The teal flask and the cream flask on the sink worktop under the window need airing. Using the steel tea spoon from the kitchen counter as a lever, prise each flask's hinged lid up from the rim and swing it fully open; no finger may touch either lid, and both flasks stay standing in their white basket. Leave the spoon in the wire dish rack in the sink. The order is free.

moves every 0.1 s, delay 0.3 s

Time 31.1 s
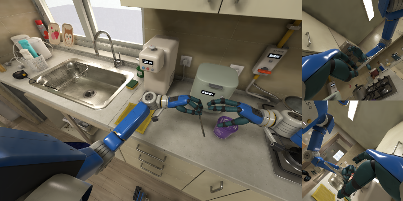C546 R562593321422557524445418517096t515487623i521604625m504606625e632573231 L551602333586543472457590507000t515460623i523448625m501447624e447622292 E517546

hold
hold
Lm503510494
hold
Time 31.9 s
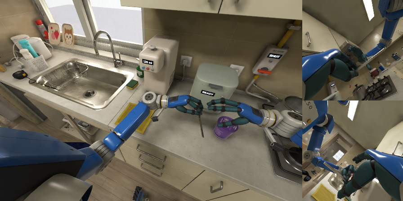C546 R562593321422557524445418517096t515487623i521604625m504606625e632573231 L551602333586543472457590507000t516460623i524448625m504446625e447622292 E517546

Lm504509495
hold
hold
Li496515493m501512493
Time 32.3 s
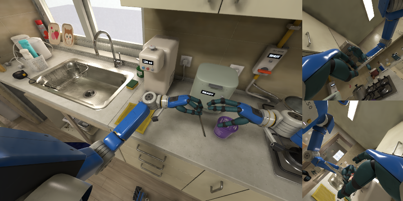C546 R562593321422557524445418517096t515487623i521604625m504606625e632573231 L551602333586543472457590507000t515460623i523448625m501448624e447622292 E517546

hold
hold
Lt503473487i500518492
hold
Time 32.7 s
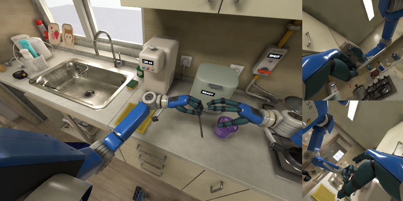C546 R562593321422557524445418517096t515487623i521604625m504606625e632573231 L551602333586543472457590507000t516460623i522448625m505446625e447622292 E517546

hold
Li498516492m501511495
hold
hold
